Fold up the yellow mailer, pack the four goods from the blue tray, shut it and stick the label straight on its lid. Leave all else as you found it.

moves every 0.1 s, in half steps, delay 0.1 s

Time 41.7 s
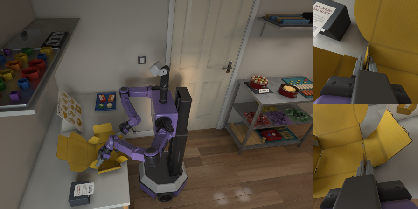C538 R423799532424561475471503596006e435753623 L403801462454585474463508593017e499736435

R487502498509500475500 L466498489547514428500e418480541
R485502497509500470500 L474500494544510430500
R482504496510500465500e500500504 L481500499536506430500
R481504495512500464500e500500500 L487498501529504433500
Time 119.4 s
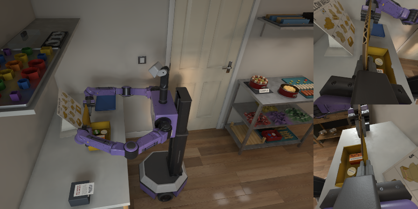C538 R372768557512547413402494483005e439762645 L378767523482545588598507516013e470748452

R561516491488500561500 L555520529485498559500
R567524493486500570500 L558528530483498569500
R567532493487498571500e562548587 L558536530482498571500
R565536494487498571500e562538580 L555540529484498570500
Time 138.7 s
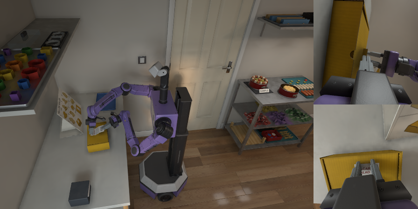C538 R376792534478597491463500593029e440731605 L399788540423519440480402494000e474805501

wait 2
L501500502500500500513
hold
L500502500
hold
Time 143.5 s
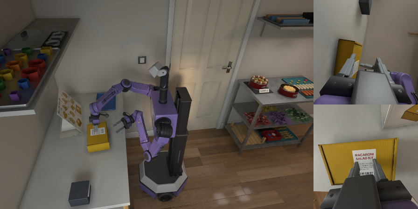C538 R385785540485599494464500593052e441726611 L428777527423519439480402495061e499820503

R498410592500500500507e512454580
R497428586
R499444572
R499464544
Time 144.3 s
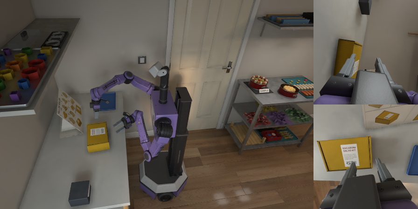C538 R385768558485599494463500593060e444716627 L428777528423519439480402495061e499820503

hold
hold
hold
hold
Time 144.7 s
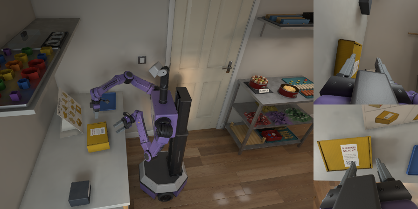C538 R385768558485599494463500593060e444716627 L428777528423519439480402495061e499820503

hold
hold
hold
hold
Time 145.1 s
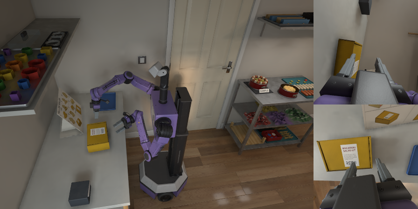C538 R385768558485599494463500593060e444716627 L428777528423519439480402495061e499820503

done
